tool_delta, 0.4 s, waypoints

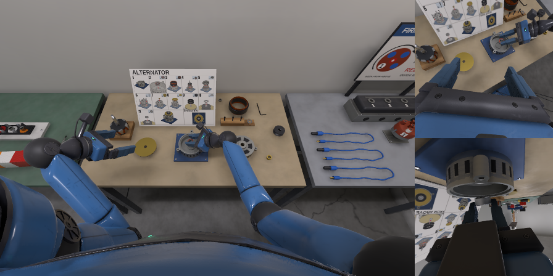R -82 766 472, -73 59 36, -37 10 -92, 31. L -302 561 341, 42 71 57, 80 1 -59, 94. Base. Camera 848, 0 84 54, 100 0 0

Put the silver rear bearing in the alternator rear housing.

R501496499506488517470 L500500500499499501500
